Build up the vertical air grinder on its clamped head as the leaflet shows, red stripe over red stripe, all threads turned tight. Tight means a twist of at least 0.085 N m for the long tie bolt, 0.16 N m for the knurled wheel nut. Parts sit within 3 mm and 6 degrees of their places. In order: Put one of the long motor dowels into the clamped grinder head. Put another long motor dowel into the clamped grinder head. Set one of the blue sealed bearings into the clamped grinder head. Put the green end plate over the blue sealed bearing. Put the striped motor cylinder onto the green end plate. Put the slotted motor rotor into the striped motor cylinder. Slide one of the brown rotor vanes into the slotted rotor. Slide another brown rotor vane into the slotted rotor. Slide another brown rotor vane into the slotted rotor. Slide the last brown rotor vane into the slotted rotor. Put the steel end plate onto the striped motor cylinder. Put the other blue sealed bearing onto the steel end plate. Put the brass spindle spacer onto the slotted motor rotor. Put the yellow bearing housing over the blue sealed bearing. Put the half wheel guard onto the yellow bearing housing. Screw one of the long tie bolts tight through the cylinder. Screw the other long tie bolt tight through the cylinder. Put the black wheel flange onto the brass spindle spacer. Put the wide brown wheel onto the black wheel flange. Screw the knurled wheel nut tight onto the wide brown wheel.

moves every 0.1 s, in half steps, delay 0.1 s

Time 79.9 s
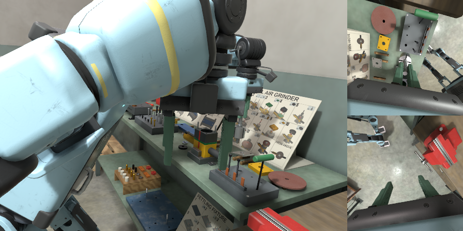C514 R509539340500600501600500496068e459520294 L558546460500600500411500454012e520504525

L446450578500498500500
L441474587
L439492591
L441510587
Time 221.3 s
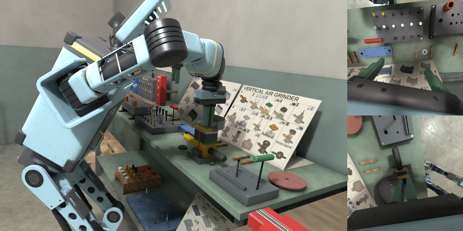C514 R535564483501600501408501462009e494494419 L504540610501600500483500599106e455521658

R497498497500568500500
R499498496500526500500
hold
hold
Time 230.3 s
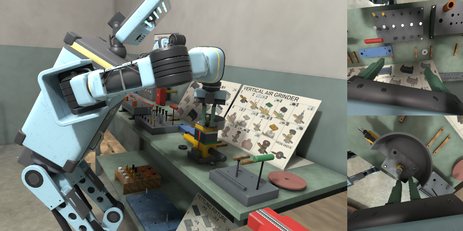C514 R535563482500600500600500492019e499509415 L504540610501600500483500599106e455521658

R500500500499382502500e504514499
R500500500499382502500
R500500500501384503500
R500502500499384502500e503512499
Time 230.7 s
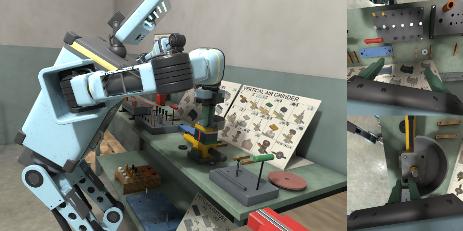C514 R535563482500600500570500571019e500513414 L504539610501600500483500599106e455521658

R500500500499384502500
R499500502499382502500
R500500500499382502500
R500500500499384502500e502508501
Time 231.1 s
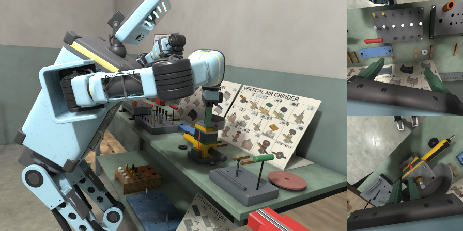C514 R535563482500600500491500600019e500517414 L504540610501600500483500599106e455521658

R500500500499392502500
R500500500499432502500
hold
R500500500500496500500
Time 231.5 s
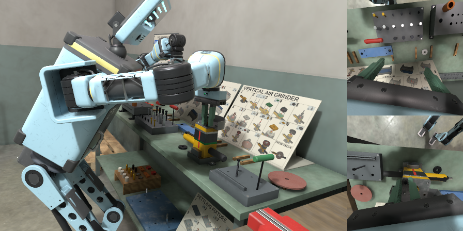C514 R535563482500600500427500569019e501519414 L504540610501600500483500599106e455521658

hold
hold
R500500500500550500481
R500500500501598498500
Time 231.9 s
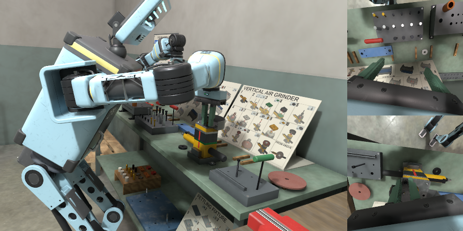C514 R535563482500600500426500567019e501519414 L504540610501600500483500599106e455521658

R500500500501616498500e497486501
R501500498499616497500
R501500498499616497500e494482498
R501500496501618498500
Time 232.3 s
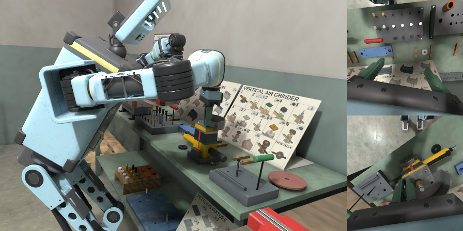C514 R534563482500600500495500600008e501516414 L504540610501600500483500599106e455521658

R501500496501618498500
R502500494498616499500e497482503
R502500494498616499500
R500500494499612497500
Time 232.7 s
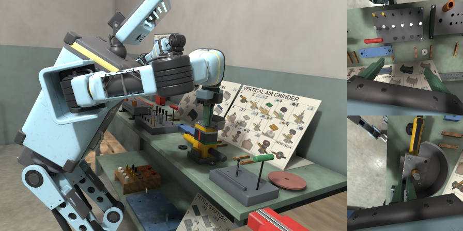C514 R535563483500600500573500568008e500513414 L504540610501600500483500599106e455521658

R501500492499586497500e494486498
R499500491498556499500e496486501
R499500491497542501500e496486501
R499500491497540501500e497490501
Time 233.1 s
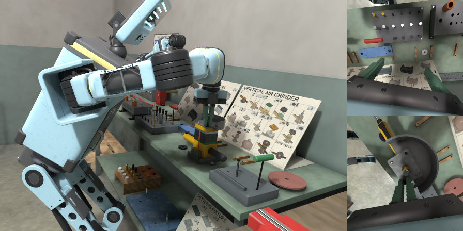C514 R535563483500600501599500511008e499511414 L504540610501600500483500599106e455521658

R499500491498540499500e498496499
R499500491498544499500e498496499
R497500490498570499500e497486503
R497500490496600501500
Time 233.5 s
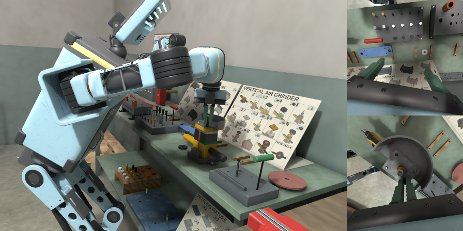C514 R535563483500600501598500480008e499509415 L504540610501600500483500599106e455521658

R496500492497614501500
R496500492498616499500
R495500492498616499500e492476504
R495500492498618499500e492474505
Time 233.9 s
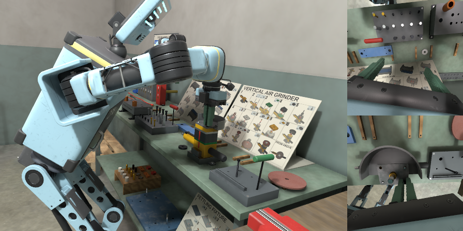C514 R535563483500600501554501416008e498506415 L504540610501600500483500599106e455521658

R494500493497618501500e491472507
R494500493497616501500
R494500493498616499500
R493498495498616499500
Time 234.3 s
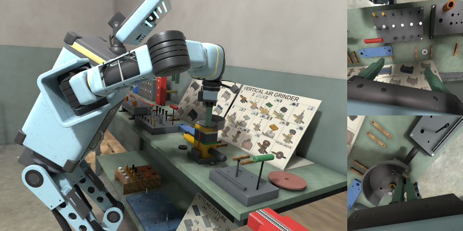C514 R535563483501600501470501405008e496501416 L504540610501600500483500599106e455521658

R495498496500616500500
R495498496500618500500e490470511
R495498496500618500500
R497498497500608500500
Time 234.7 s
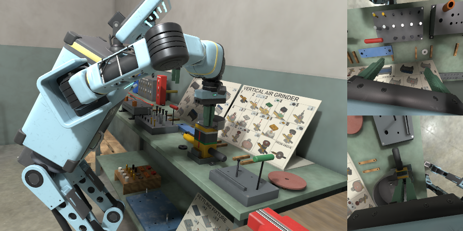C514 R535563482500600500408501461008e494496418 L504540610501600500483500599106e455521658

R497498497498568499500
hold
R499498497499504502500
hold
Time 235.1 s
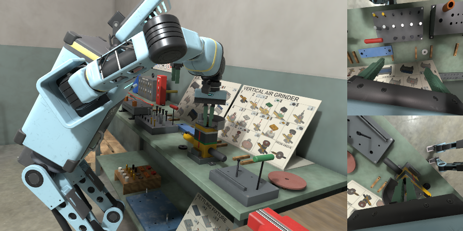C514 R535563482500600500401500512008e493493420 L504540610501600500483500599106e455521658

hold
R499498497500450500510
R499498497499402502500e505518491
R499500497499384502500
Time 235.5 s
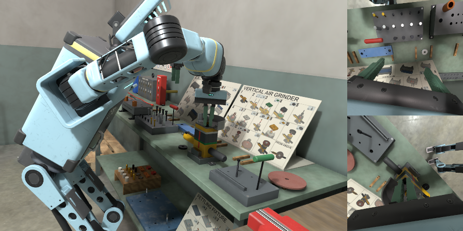C514 R535563482500600500400500499016e494494419 L504540610501600500483500599106e455521658

R499502502499384502500
R499500502499384502500
R500500500499382502500e507520492
R500500500499382502500
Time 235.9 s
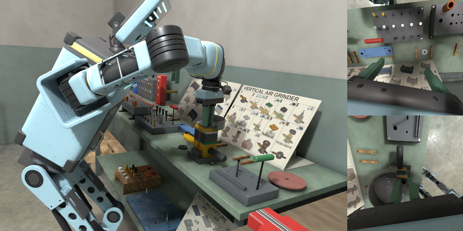C514 R534563482500600500436499423018e496499417 L504540610501600500483500599106e455521658

R500500500499384502500
R500502500501384503500
R502500501501382503500e504516495
R500500500499382502500
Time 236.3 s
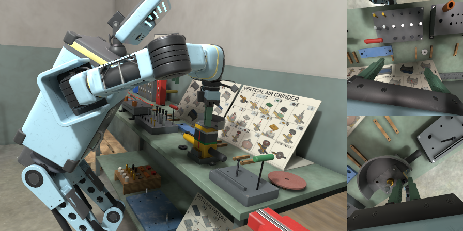C514 R535563482500600500518500402018e497504415 L504540610501600500483500599106e455521658

R500500500499384502500
R500500500499384502500
R500500500499384502500e505516498
R500500500499384502500
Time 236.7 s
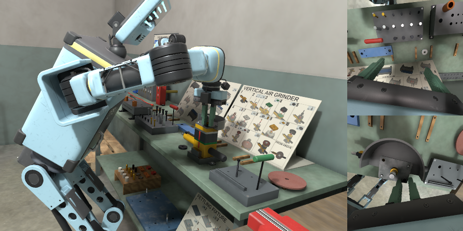C514 R535563482500600499587500450018e498508415 L504540610501600500483500599106e455521658

R500500500499382502500
R499502502499382502500e503516497
R500500500499384502500
R500498500499384502500
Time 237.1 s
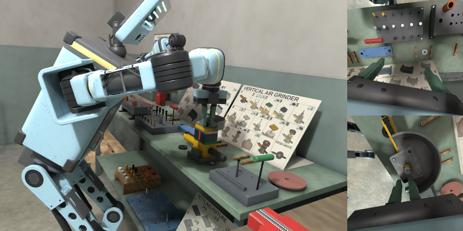C514 R535563482500600499594500535018e499512414 L504540610501600500483500599106e455521658

R500500500501384503500e501512496
R500502500499382502500
R500500500499382502500
R499500502499384502500
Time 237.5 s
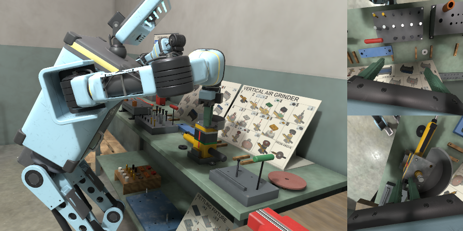C514 R535563482500600500534500594018e500515414 L504540610501600500483500599106e455521658

R500500500499384502500e504512501
R500500500497384501500
R500500500497392501500
R499500502499432502500
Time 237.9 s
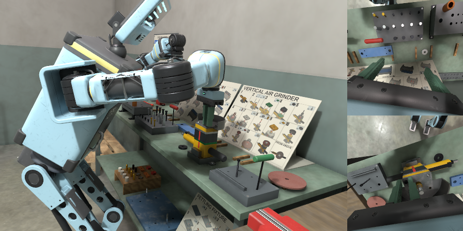C514 R535563482500600500450500586018e501518414 L504539610501600500483500599106e455521658

R500500500500474500500
hold
R500500500500500500500
R502500501500508500482
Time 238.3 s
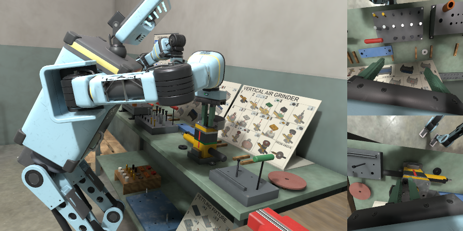C514 R535563482501600500426501567018e501519414 L504540610501600500483500599106e455521658

R502500501500548500500e496488499
R500500500501592498500
R501500498501614498500
R501500498501618498500e496488499
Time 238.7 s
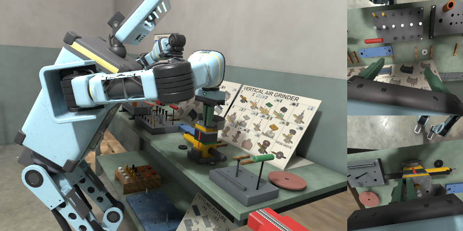C514 R535563482500600500453500588008e501518414 L504540610501600500483500599106e455521658

R501500498501618498500
R501500496501618498500e496482501
R501500496499616497500
R502500494499616497500
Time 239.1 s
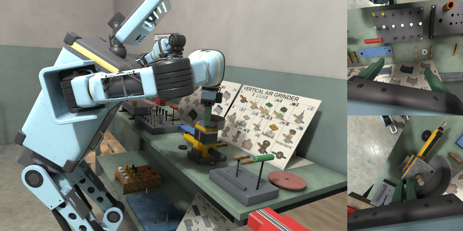C514 R534563483500600500538500593008e500515414 L504540610501600500483500599106e455521658

R502500494499618497500e494484498
R500500494501618498500
R500500494499618497500
R498500493498618499500e493476502
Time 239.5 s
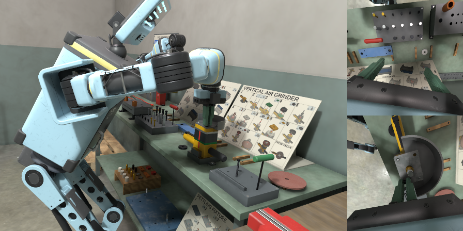C514 R535563483500600501595499531008e499512414 L504540610501600500483500599106e455521658

R498498493498616499500
R498498493498616499500
R496498492498618499500
R496498492499618497500e493480502
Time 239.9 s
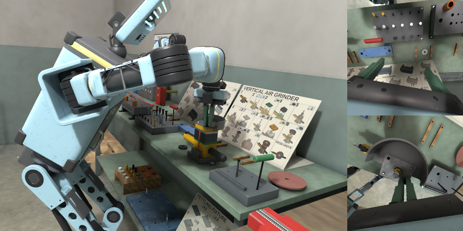C514 R535563483500600500585500447008e498508415 L504540610501600500483500599106e455521658

R496498492499616497500
R496498492500616500500e490474503
R496498494500618500500
R496498494498618499500
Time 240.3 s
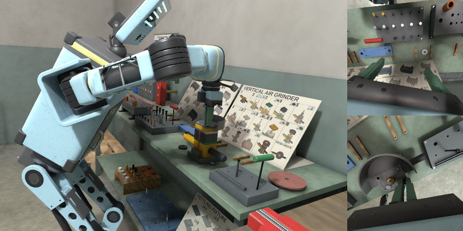C514 R535563483501600501514501401008e497504415 L504540610501600500483500599106e455521658

R496498494498616499500
R495498496500616500500e490472509
R495498496500616500500
R495498496500616500500
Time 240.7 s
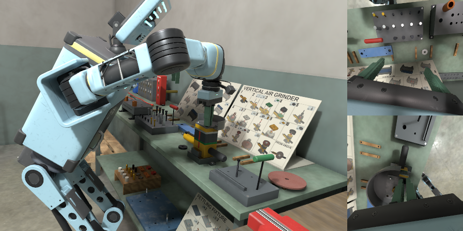C514 R535563483501600500433501425008e495499417 L504540610501600500483500599106e455521658

R497498497500618500500
R497498497500610500500e490472511
R497498497498568499500
R499498497498526499500
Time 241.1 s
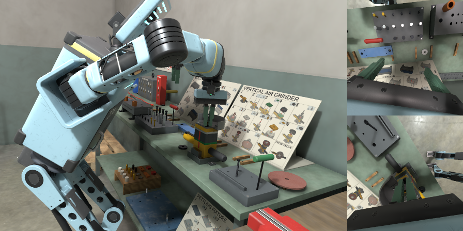C514 R535564482500600500400500501008e494494419 L504540610501600500483500599106e455521658

hold
hold
R499498497500450500510
R499498497499402502500
